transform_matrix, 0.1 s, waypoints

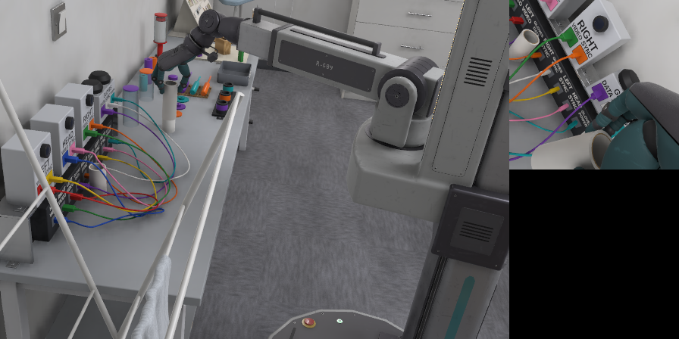R 704 -103 240, 12 -18 -98, 84 54 0, 35, tips 15 20 122, 21 70 123, 4 71 123, -12 65 120, -27 67 108. Base. Camera 51 1366 874, 22 -85 -48, -95 -30 10
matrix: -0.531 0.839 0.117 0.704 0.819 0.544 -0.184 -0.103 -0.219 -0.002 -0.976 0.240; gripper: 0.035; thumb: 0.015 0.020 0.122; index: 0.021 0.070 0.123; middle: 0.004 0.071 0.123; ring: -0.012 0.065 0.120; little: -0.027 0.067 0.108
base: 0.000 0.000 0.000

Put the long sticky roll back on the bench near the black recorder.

matrix: -0.580 0.804 0.129 0.699 0.785 0.594 -0.177 -0.061 -0.219 -0.002 -0.976 0.234; gripper: 0.021; thumb: 0.016 0.032 0.119; index: 0.021 0.063 0.122; middle: 0.004 0.066 0.122; ring: -0.012 0.066 0.120
